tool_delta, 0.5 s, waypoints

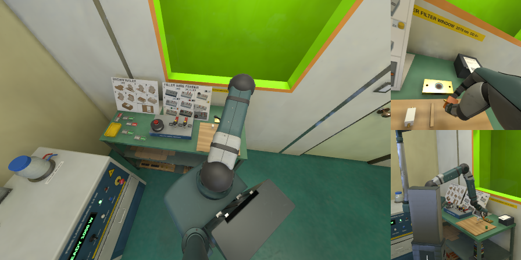R 228 862 653, -22 96 19, 65 0 76, 4, tips 15 32 124, 16 58 125, 6 43 69. Base. Head -35 56. Camera 1797, 0 83 56, 100 0 0

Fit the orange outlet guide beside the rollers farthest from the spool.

R603406504509496468496t501507498i501493498m500500495 B500500500
